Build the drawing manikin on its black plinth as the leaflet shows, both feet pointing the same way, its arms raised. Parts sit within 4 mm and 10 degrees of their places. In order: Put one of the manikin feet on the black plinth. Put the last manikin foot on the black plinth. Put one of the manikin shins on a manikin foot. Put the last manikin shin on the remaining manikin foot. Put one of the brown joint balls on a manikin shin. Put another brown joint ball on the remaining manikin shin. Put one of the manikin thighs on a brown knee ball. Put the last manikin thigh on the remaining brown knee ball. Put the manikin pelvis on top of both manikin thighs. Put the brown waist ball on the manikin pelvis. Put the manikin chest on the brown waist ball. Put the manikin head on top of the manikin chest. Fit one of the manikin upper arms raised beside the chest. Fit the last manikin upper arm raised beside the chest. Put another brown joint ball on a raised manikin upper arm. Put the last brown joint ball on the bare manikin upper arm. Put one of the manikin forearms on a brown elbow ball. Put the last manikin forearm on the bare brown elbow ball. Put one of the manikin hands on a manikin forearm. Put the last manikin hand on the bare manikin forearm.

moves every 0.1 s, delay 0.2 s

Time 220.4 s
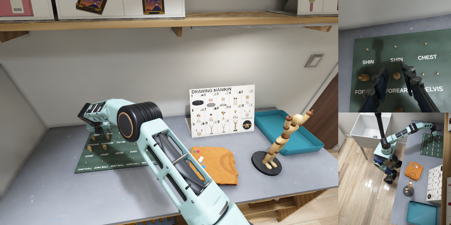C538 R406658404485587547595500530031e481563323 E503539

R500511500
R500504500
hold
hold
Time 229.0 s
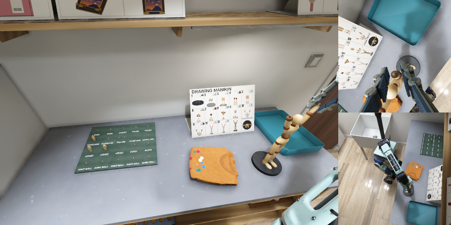C538 R645583369494595532580523445026e588523284 E503539

R504489502
R507477503
R506467505501497500500
R500462507503495499500
R480471509503494499500
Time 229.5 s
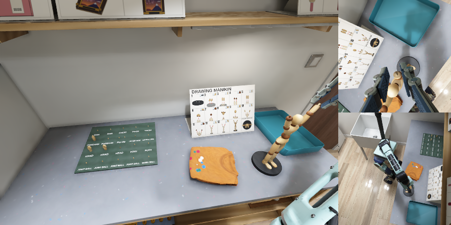C538 R646576370494595532580523445026e589524286 E503539

R459483509503493499500
R447496508503494499500
R446505506503495499503
R445510506503495499500
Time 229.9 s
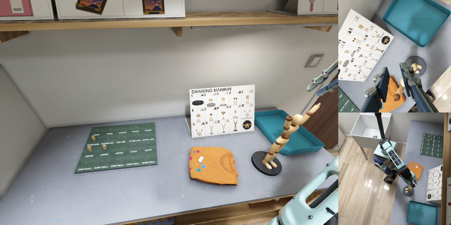C538 R635566374492593535585524454026e585522286 E503539

R445511506502495499500
R446510506502496499500
R446510506502495500500
R446510505502495500500
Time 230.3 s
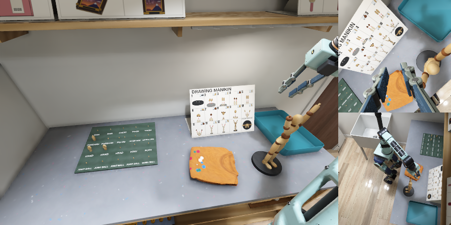C538 R611570376492592539589524461029e570510277 E503539

R446511506503495499500
R446511506503495499500
R446510506502495499500
R447510506502495499500
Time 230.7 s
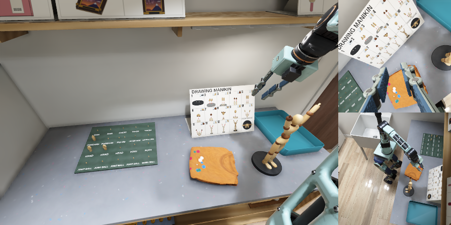C538 R587575379491590542592524468029e556505272 E503539

R445511506502495499500
R446512506502496499500
R447512506503496499500
R447512506503495499500
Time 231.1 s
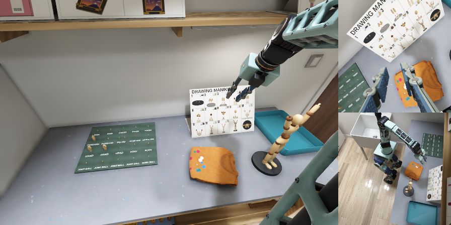C538 R564580381489589544594523476029e546502269 E503539

R447513506503495499500
R447514506502495499500
R447515506502495499500
R447515506503495499500
